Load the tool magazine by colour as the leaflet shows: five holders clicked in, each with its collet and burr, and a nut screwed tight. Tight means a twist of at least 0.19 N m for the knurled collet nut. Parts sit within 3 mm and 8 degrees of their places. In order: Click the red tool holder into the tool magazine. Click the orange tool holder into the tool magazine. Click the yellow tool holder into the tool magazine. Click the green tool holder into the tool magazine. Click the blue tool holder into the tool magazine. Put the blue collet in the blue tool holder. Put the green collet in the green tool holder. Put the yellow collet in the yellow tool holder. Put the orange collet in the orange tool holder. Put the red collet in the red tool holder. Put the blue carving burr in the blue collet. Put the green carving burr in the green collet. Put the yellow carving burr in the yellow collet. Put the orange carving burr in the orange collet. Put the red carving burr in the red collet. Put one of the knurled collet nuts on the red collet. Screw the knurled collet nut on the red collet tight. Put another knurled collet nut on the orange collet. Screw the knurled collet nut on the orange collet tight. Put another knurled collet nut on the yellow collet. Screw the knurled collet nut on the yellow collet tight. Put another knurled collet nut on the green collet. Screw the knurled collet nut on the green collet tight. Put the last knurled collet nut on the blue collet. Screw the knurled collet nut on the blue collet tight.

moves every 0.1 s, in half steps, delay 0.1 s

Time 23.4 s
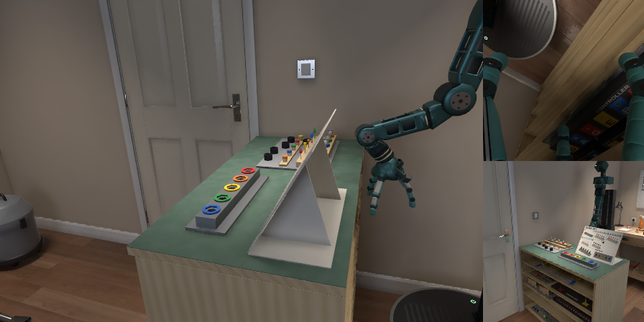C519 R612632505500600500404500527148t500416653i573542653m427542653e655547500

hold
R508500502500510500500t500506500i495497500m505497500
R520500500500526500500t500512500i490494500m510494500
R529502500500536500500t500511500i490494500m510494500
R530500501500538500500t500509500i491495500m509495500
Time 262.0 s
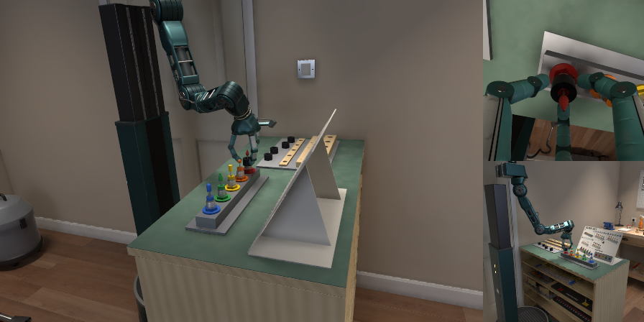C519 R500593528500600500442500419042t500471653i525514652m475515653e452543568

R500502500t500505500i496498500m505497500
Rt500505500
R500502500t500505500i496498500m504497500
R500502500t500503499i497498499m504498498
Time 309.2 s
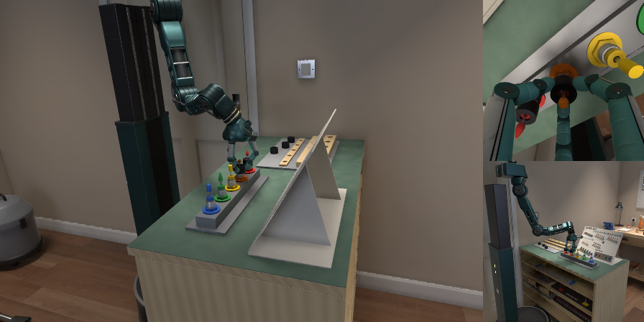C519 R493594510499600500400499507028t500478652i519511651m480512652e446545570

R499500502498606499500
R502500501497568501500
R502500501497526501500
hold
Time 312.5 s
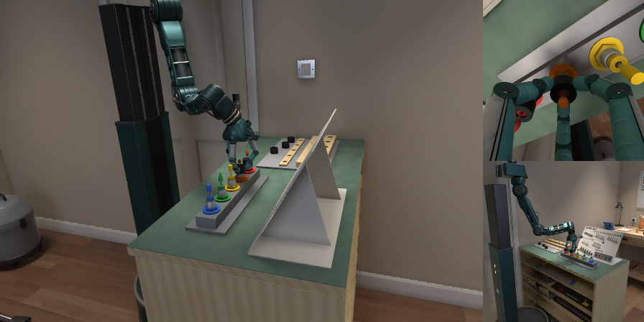C519 R493594510499600500400499497029t500477652i520511651m480511652e447544567

R500500500500614500500i476487486
R502500501498606499500
R502498501498568499500
R502498501498526499500
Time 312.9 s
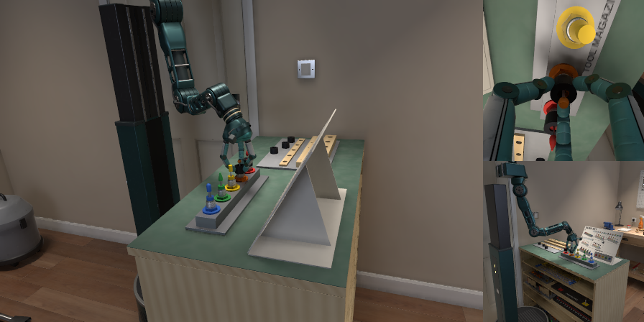C519 R493594510500600500427500568028t500478652i519511651m480511652e445547576

hold
Rt500514494i482490491m520489490
Rt500511495i486492493m515491492
Rt500504499i495497498m506497498
Rt500499500i500500499m499500500
R500498500i501500500
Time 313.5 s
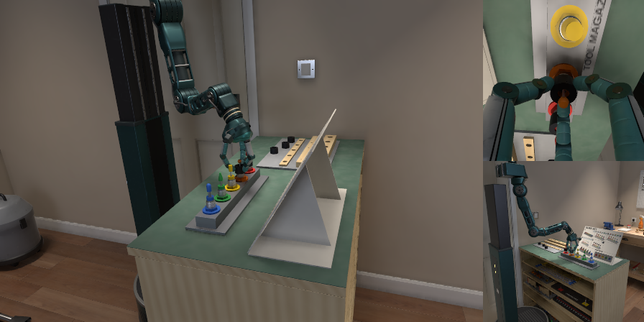C519 R493594510500600500430500571030t500477652i520512652m480512652e445547577

R500498500502492501500t500499500i501500500m499501500
R500498500502454501500t500498500i501501500m499501500
R499500502500412500500t500497499i502501499m498501499
R500500500500390500500
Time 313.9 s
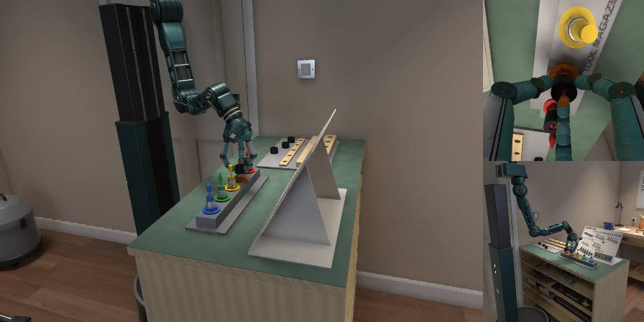C519 R493593510500600500416500554035t500474652i523513652m478513653e445547576

R498500499500386500500t500498500i501501500m498501500
R499500497500386500500i501501501m498501501
R501500498500386500500t500499501
R501500498502386501500t500499501i501501501
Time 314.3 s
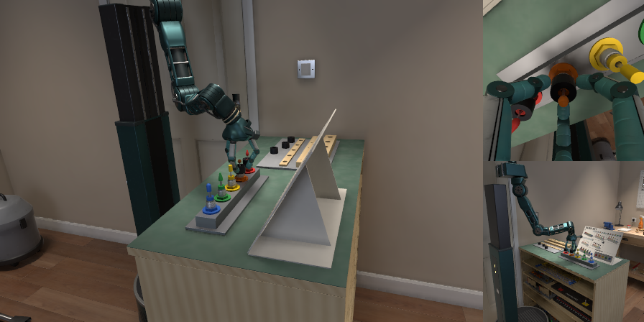C519 R493594510499600499403499474039t500472652i524514652m476514652e447544567

R500500500503394499500
R502498501503432499500
R500498500502474501500
R499500502
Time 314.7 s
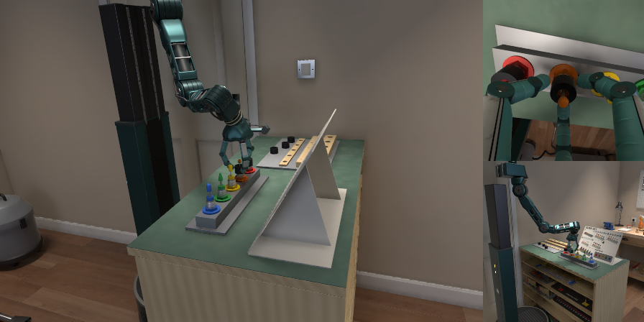C519 R493593510500600500436500423041t500471653i525514652m475514653e452538556

hold
hold
hold
Rt500506500i496498500m505497500
R501502498
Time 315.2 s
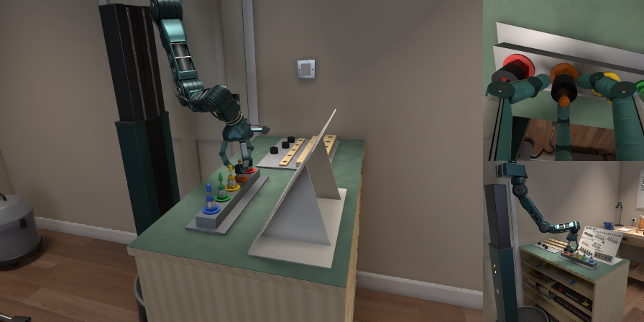C519 R493593511500600500436500423041t500471653i525514652m475514653e452538556

Rt500506500i496497500m505497500
R500502500t500501500i498499500m502499500
Rt500507497i493496497m509495496
R500502500500508500500t500511495i487493494m515492493
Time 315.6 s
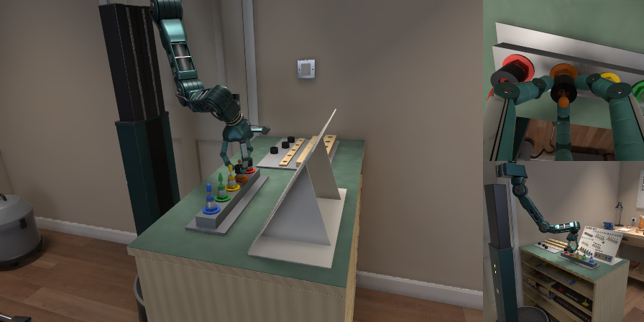C519 R493594510500600500436500423033t500476653i522513653m478513653e452537556

R500502500500546500500t500512495i485492493m516491492
R499500497498588499500
R498500499498610499500t500512495i486492493m517490491
R500500500500614500500t500514494i484491492m519489490
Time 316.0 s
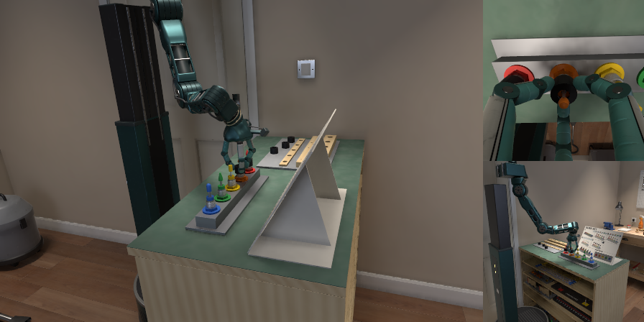C519 R493594510500600500415500447030t500477652i520512652m479512653e449541560

R500500500500614500500t500515493i482490490m521488489
R499500502500614500500t500516492i480489489m522487488
R499500502497614501500
R499500502497606501500
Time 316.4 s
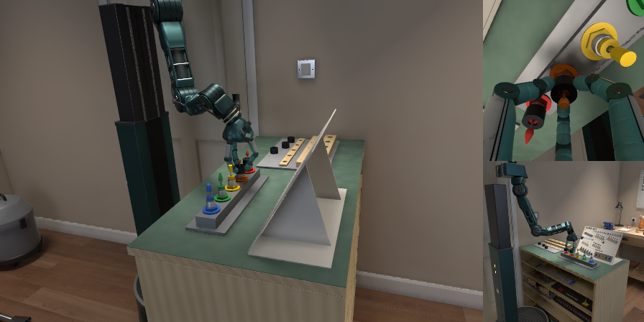C519 R493594510500600501404499528029t500478652i520512652m480512652e445546572

R500500500498568499500t500517492i479488488m523487486
R500500500498526499500i478488488m524486486
Rt500515494i481489490m521488489
Rt500512495i485492492m517490491
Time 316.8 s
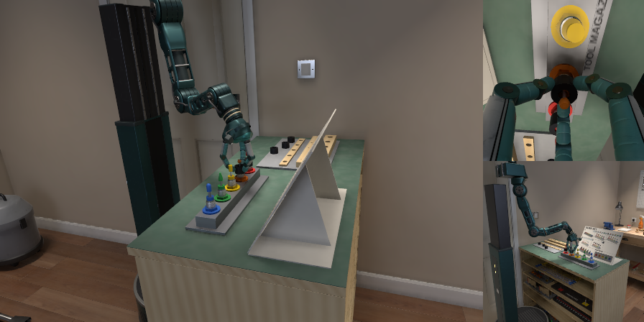C519 R493594510500600500430500571029t500478652i520512652m480512652e445547577

Rt500509497i488494495m513492494
R499498502t500503498i496498498m505497498
Rt500500499i499500500m499500500
R500498500t500499500i501500500
R500496500500494500500t500499500i501501500m499501500
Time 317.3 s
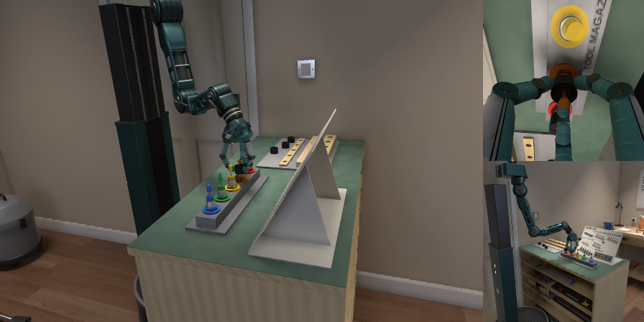C519 R493594510500600500430500571032t500476652i521512652m478512653e445547577

R499498502502454501500t500498500i502501500m499501500
R499500502502412501500t500497500i503501500m497502500
R500500500500390500500i502501500
R501500498500386500500t500498500
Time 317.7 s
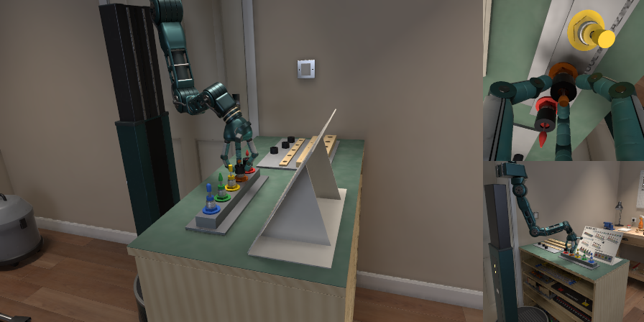C519 R493594511499600500407499536038t500473652i524514652m476514653e445547575

R502500496501386498500t500498500
R501500498501386498500
R500500500500386500500i501500500
R500498500502392501500
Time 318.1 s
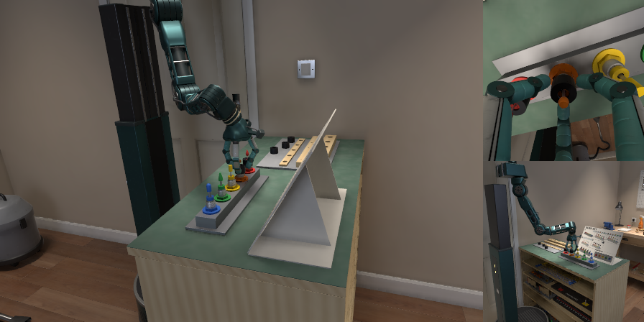C519 R493594510500600499411500455041t500471652i524514652m475514653e448542564

R500498500502432501500
R500498500502474501500
R500500500
hold
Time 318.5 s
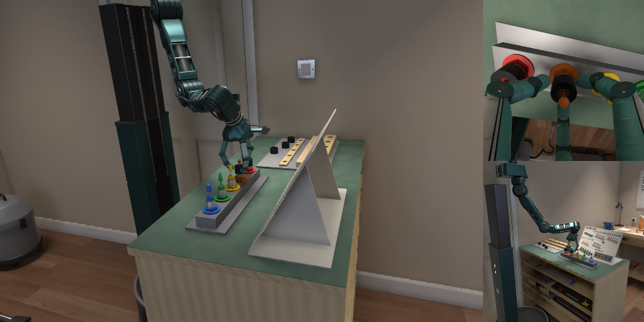C519 R493593510500600500437500423041t500471652i525514652m475514653e452538556

R500500500500502500500t500502500i498499500m503498500
R500502500t500504500i496498500m505497500
Rt500504500
R500502500t500504500i496498500m504497499
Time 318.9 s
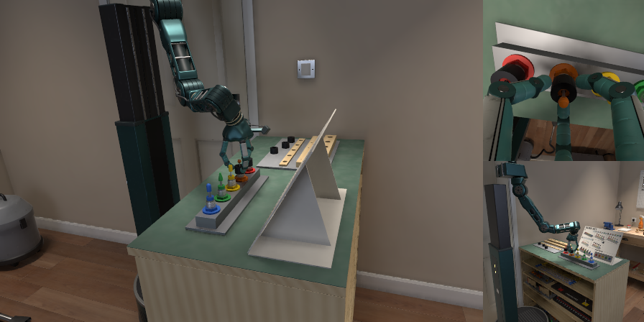C519 R493594510500600500436500423035t500474652i523513652m478513653e452538556

R500502500t500499500i499500500m502499499
Rt500507497i490494495m512493494
R500502500500508500500t500515493i481489490m520488489
R500502500500546500500t500518492i477487487m524486486
R500500500500588500500t500517492i477487487m524486486
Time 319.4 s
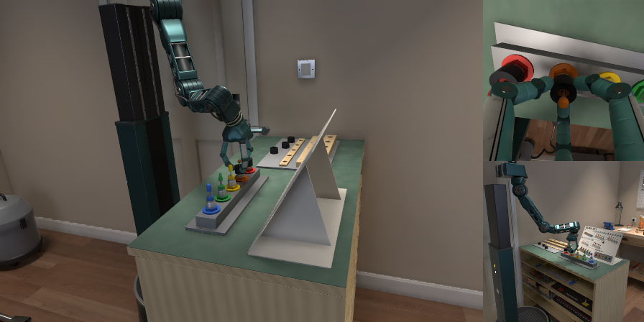C519 R493594510500600500434500425029t500477651i520512651m480511652e452538556

R500500500498610499500t500519491i476486485m526485484
R500500500498614499500t500521490i473485483m528484482
R500500500500614500500t500523488i471483480m531482479
R500500500500614500500t500524487i470483479m532482478
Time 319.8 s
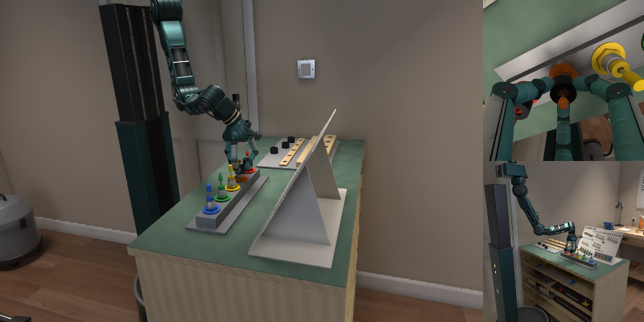C519 R493594510499600500401499487028t500477651i519511651m481511651e447544567

R500500500498614499500
R502500501498606499500t500523488i471483480m531482479
R502498501498568499500
hold
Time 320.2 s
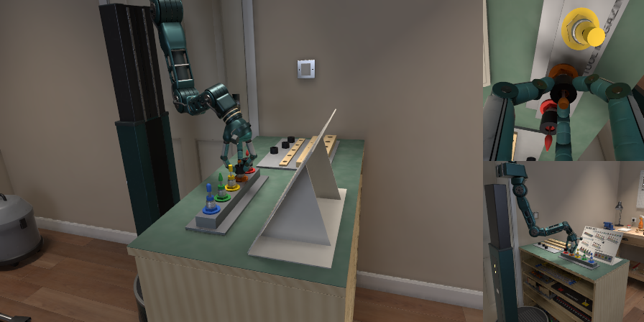C519 R493594510500600500422500563028t500478651i519511651m481511651e445547576

Rt500521489i473485482m529484481
R500498500500500500500t500516493i479488488m523487487
Rt500512495i484491492m518490491
Rt500504499i494497498m506496498
Rt500500499i500500499m500500499
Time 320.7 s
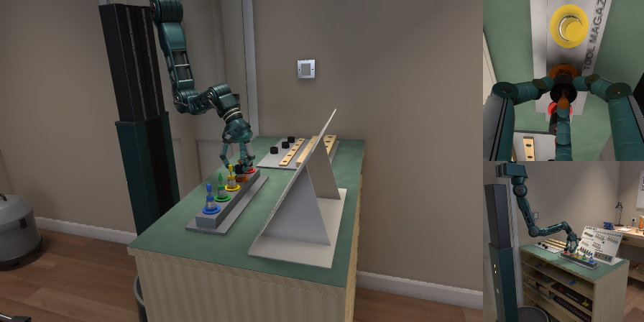C519 R493594510500600500430500571029t500477651i520511651m481511652e445547577

R500498500t500499500i501500500m499500500
R500498500500492500500t500499499i501500499m499501499
R500498500499454502500t500498500i501501500m499501500
R500498500499412502500
R500500500502390501500t500499500
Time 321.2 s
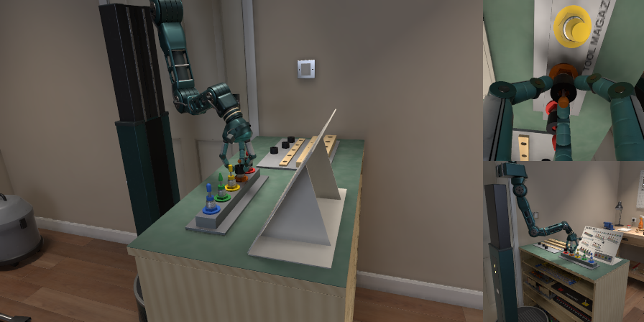C519 R493594510500600500421500561034t500475651i522513651m478512652e445547577

R500500500503386499500
R501500498501386498500i501500500m499501500
R501500498501386498500t500499500i502501500m498501500
R500500500502386501500m498501500
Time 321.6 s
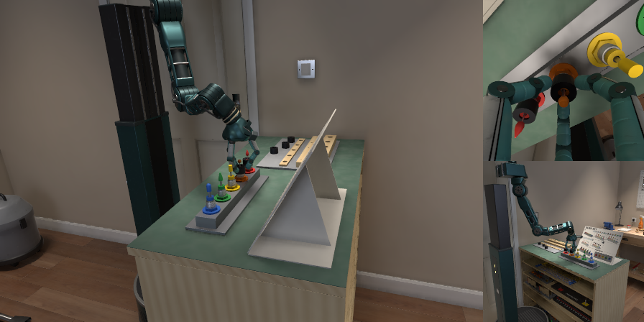C519 R493594510500600499401499485035t500474651i522513652m478513652e447544567

R499500502502392501500t500498501i502501501
R501500503502432501500t500498501m498501501
R500500500502474501500
hold
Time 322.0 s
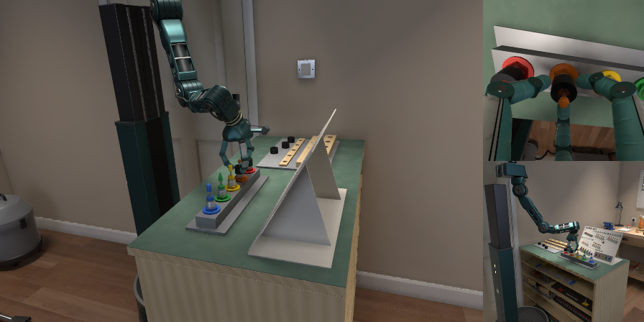C519 R493594510500600499435500424040t500472652i525514652m476514652e452538557

hold
R500500500500502500500t500502501i497498500m503498500
R500502500t500504501i495497500m505497500
Rt500505500m505497500
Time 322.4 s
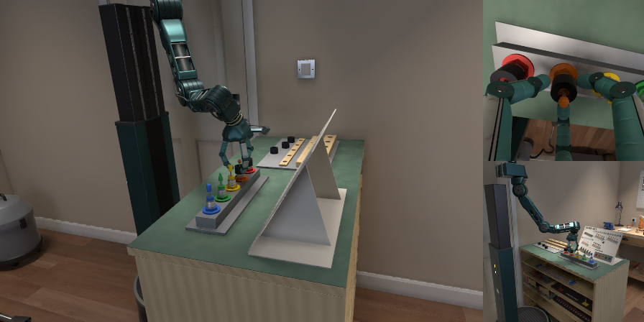C519 R493594510500600500436500423040t500472652i524514653m475514653e452538556

Rt500502499i499499499m502499499
Rt500507497i492495496m509495496
R500500500500508500500t500513495i484491492m517490492
R500500500500546500500t500519491i476486486m524486486
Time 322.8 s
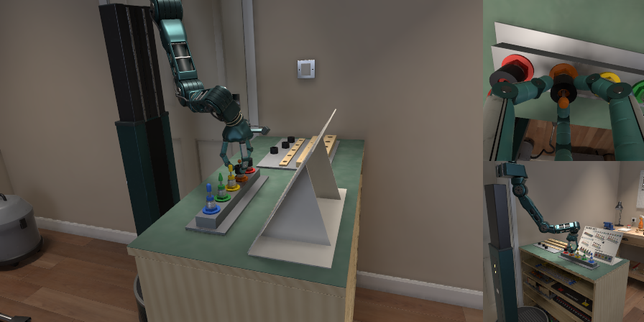C519 R493594510500600500436500423031t500476652i521512652m479512652e452538556

R500500500500588500500t500522489i473484483m528484482
R500500500500610500500t500521489i474485484m527485483
R500500500498614499500t500520490i475486485m526485484
R499500502498614499500m525486484
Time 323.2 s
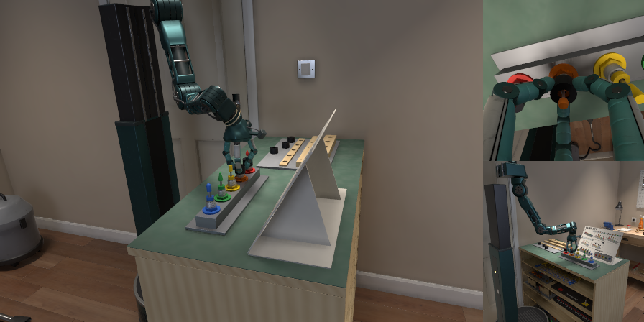C519 R493594510499600500406500466028t500478651i519511651m481511652e448542563

R499500502500614500500t500519491i476486486m525486485
R500500500500614500500
R500500500498606499500
R502498501498568499500
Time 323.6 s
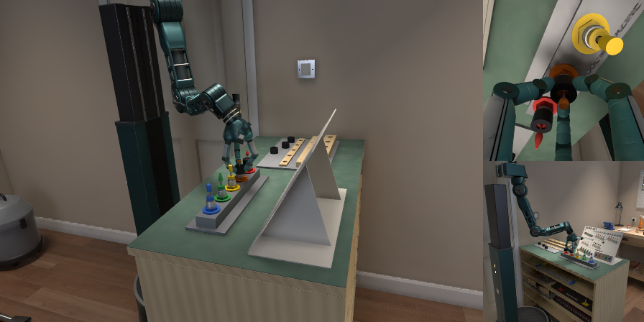C519 R493594510500600501412499547028t500478651i519511651m481511652e445547575

hold
Rm524486485
hold
Rt500514494i482489490m519489490
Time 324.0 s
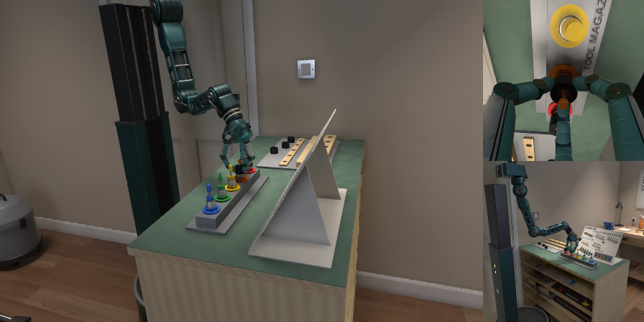C519 R493594510500600500430500571028t500478651i519511651m481511652e445547577

Rt500505498i493496497m507496497
R500498500t500499500i501500500m499500500
R500496500t500499500
R500496500500494500500t500498500i501501500m499501500
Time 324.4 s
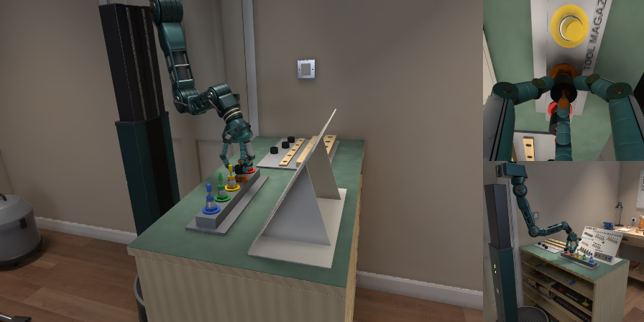C519 R493594510500600500430500571031t500476652i521512652m479512652e445547577

R500498500499454502500t500498500i501501500m499501500
R499500502499412502500t500497500i502501500m498501500
R500500500500390500500t500498500
R500500500503386499500
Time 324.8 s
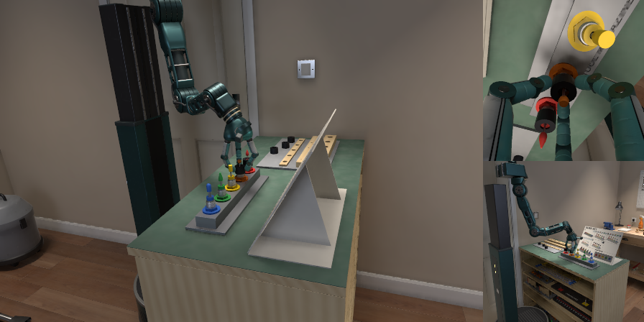C519 R493594511499600499407499536036t500473652i523513652m478513652e445547575

R501500498503384499500m498501500
R501500498500386500500t500499500i501501500
R498500499500386500500t500498500i502501500m498501500
R500500500502394501500
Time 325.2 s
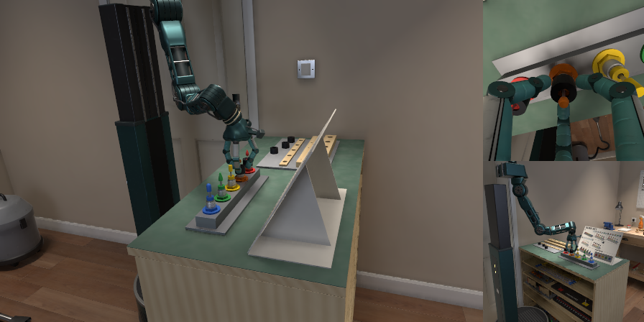C519 R493594510500600499411499455039t500472652i524514652m476514652e448542564

R500498500503432499500
R500500500502474501500
hold
hold
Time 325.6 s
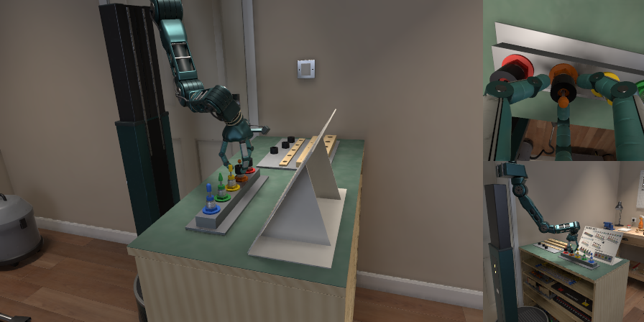C519 R493594510500600500436500423041t500471652i525515652m475515652e452538556

Rt500502500i498499500m502499500
R500502500t500504500i496498500m504498500
Rm504498500
Rt500504500i496498500m504497500
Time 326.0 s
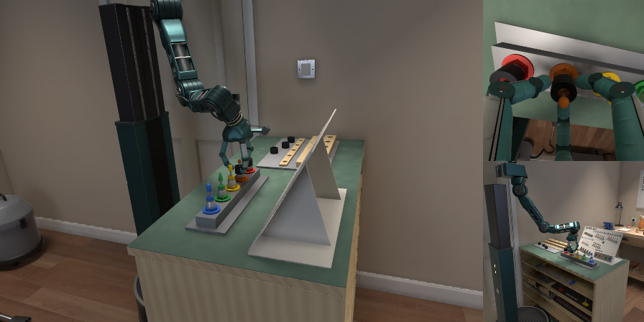C519 R493594510500600500436500423036t500474652i523513652m477513652e452538556

Rt500504500i496498500m504498500
R500500500500508500500t500503499i495497498m506497498
R500502500500546500500t500512495i484491492m517490491
R500502500500588500500t500520490i475485484m526485483
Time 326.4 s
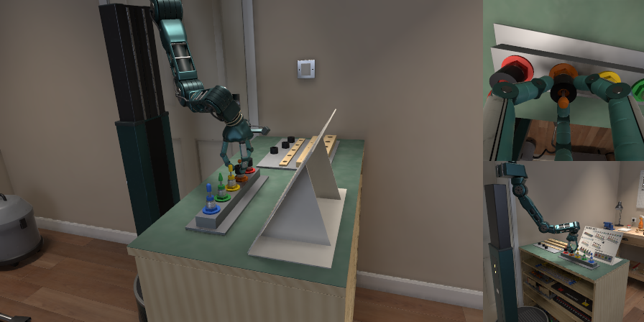C519 R493594510499600500432499427030t500476652i520512652m480512653e452538556

R499500502498610499500
R499500502498614499500t500521490i474485484m527484483
R501500503500614500500t500521489i474485483m527484482
R501500503500614500500
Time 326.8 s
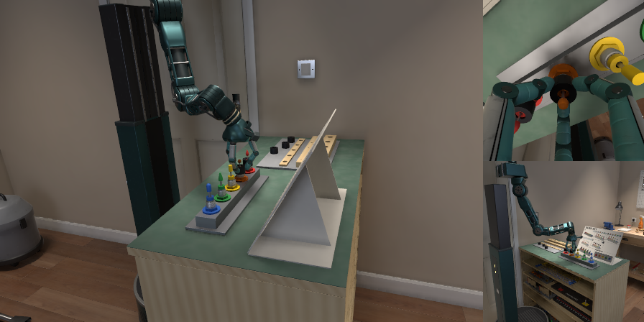C519 R493594510499600500400499497027t500478651i519511651m481511651e447544567

R499498502498614499500
R500498500498606499500t500521489i473484483m528484482
R502498501498568499500i473484482m528484481
hold
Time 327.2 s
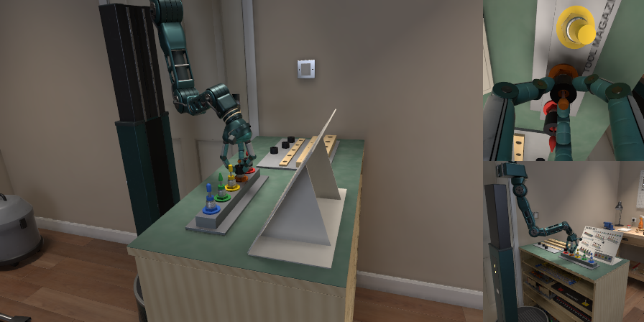C519 R493594510500600501427500568027t500478651i519511651m481511651e445547577

hold
hold
Rt500511495i485491492m515491492
R502496501t500499500i499500500m501500500
Ri501500500m499500500
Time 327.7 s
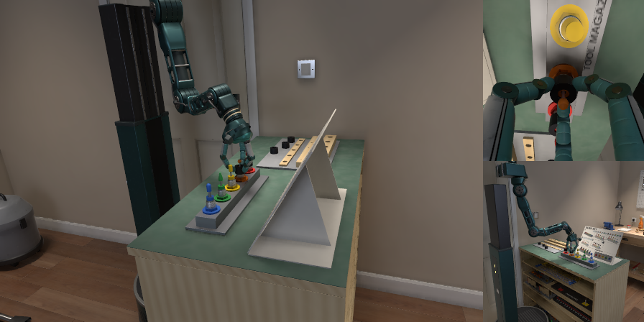C519 R493594510500600500430500571028t500478651i519511651m481511651e445547578

R500496500500494500500t500499500i501501500m499501500
R500498500500454500500t500499500m499501500
R499500502501412503500t500498500i501501500m498501500
R500500500500390500500t500498499i501501499
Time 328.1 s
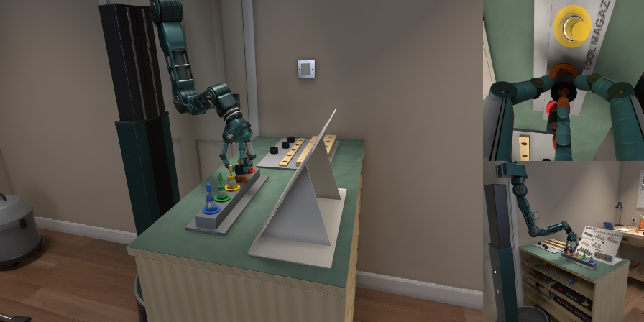C519 R493594510500600500421500561033t500475652i522513652m479512652e445547577

R500500500501386498500
R499500497500386500500t500500499
R501500498500386500500t500501500
R501500498502386501500t500500501i501500501m499501500
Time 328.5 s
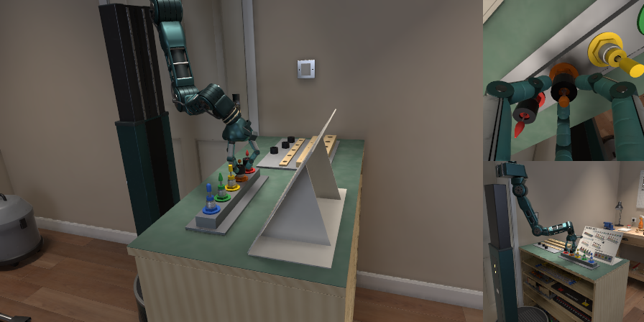C519 R493594511500600499401499485036t500474651i523513651m477513652e447544567

R500500500502392501500t500498501i502501501m498501500
R500498500502432501500t500497501
R500498500503474499500t500498501m498501500
hold
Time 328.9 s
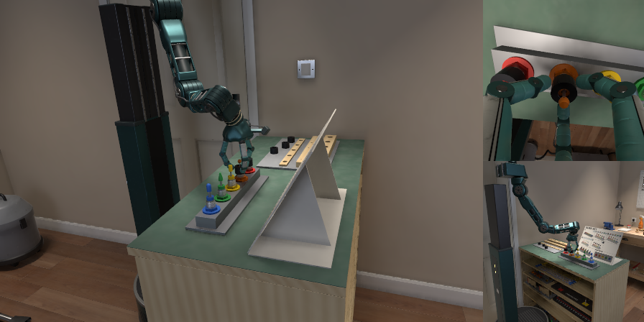C519 R493594510500600499435500424039t500472652i524514652m476514652e452538557

hold
R500502500499502502500t500502500i499499500m502499500
R500504500t500505500i497498500m504498500
hold
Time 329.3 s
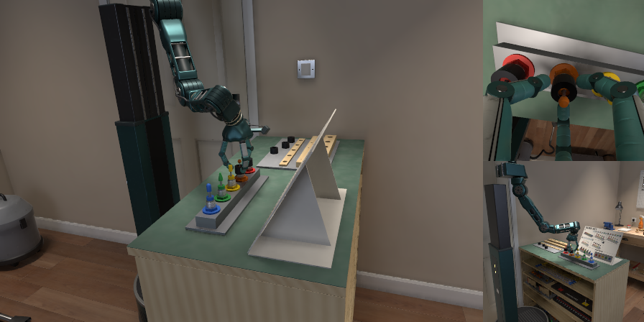C519 R493594510500600500436500423040t500472652i524514652m475514652e452538556

Rt500504500i497498500m504498500
Rt500503500i497498500m504498500
R500500500500508500500t500499500m501500500
R500502500500546500500t500510496i488493495m512493494
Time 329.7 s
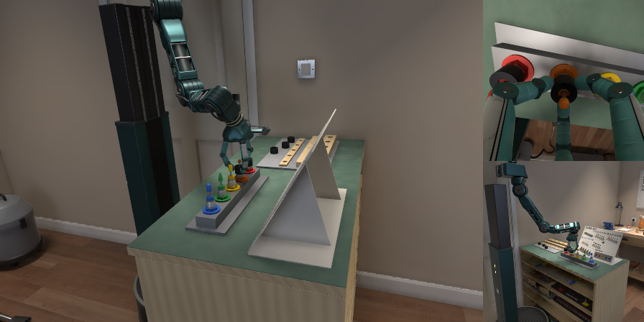C519 R493594510500600500436500423032t500476653i521512652m479512653e452538556

R498502499500588500500t500520491i477487487m523486486
R499500502500610500500t500524488i474485483m529483482
R499500502498614499500t500522488i475486484m526485483
R499500502498614499500t500521490i477486486m525485485
